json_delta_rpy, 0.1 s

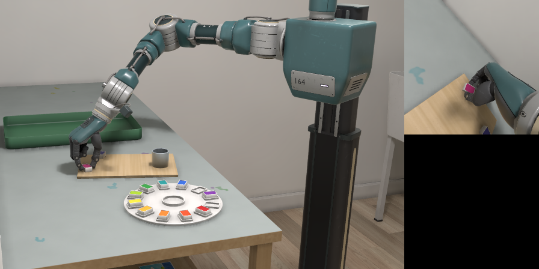R 525 -446 25, -1 -1 -100, 95 -31 0, 9, tips 15 28 124, 16 61 126, 6 44 72, -9 41 63, -21 39 57. Base. Camera 1490 767 601, -74 -61 -30, -64 77 3

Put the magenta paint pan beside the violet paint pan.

{"arm": {"grip": 0.00, "little": {"little_x": -0.5, "little_y": 1.0, "little_z": -1.3}}}
